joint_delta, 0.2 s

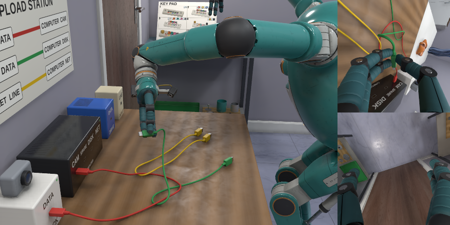R joints 155 83 -105 82 -64 103 119, 527 -342 299, 0 0 -100, 0 100 0, 126, tips 0 -75 146, 12 74 147, -12 74 147. L joints 105 92 -89 93 69 -114 -36, 429 591 100, -39 68 -62, -35 51 78, 3, tips 0 10 145, 12 -10 146, -12 -9 147. Torso joints 347. Base. Camera 73 1307 474, 36 -85 -38, -92 -39 1

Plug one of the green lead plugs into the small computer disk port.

R502500501499500502500500 L521490427564371523428497t500485493i500512495m500514494 T499
